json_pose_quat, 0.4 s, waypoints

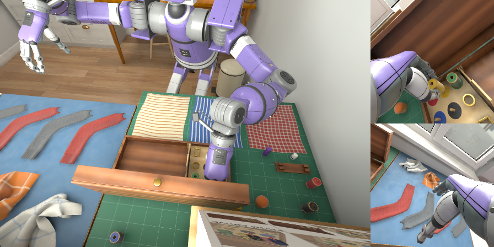R 497 -295 1038, 0 0 -100, 100 0 0, 96, tips 15 -12 123, 21 106 124, 4 106 125, -13 107 122. L 619 308 847, -3 1 -100, -98 -18 2, 20, tips 15 -28 124, 23 -64 125, 6 -63 125, -10 -43 56. Base. Camera 818 304 1379, -55 -21 -81, -36 93 0
{"right": {"position": [0.497, -0.295, 1.038], "rotation": [0.000, 0.707, 0.707, 0.000], "gripper": 0.096, "thumb": [0.015, -0.012, 0.123], "index": [0.021, 0.106, 0.124], "middle": [0.004, 0.106, 0.125], "ring": [-0.013, 0.107, 0.122]}, "left": {"position": [0.619, 0.308, 0.847], "rotation": [0.006, 0.767, -0.642, -0.012], "gripper": 0.020, "thumb": [0.015, -0.028, 0.124], "index": [0.023, -0.064, 0.125], "middle": [0.006, -0.063, 0.125], "ring": [-0.010, -0.043, 0.056]}, "base": [0.000, 0.000, 0.000]}

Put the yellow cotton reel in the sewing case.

{"left": {"position": [0.619, 0.308, 0.839], "rotation": [0.005, 0.767, -0.642, -0.012], "gripper": 0.005, "thumb": [0.016, -0.045, 0.119], "index": [0.022, -0.055, 0.122], "middle": [0.006, -0.054, 0.122], "ring": [-0.010, -0.042, 0.056]}}
